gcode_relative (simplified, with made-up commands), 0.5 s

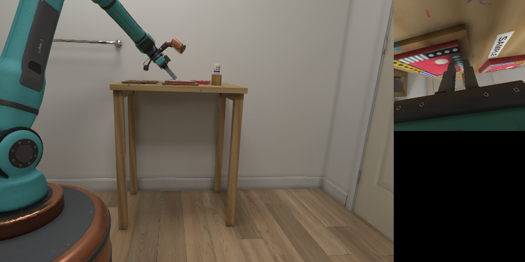R 849 -201 837, 24 -63 -74, 93 36 0, 17. Camera -444 -681 869, 94 25 -23, 26 -96 3

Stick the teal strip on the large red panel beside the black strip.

G91 G1 X-0.7 Y-0.6 Z-1.0 A0.1 B0.1 C0.0 S31.7
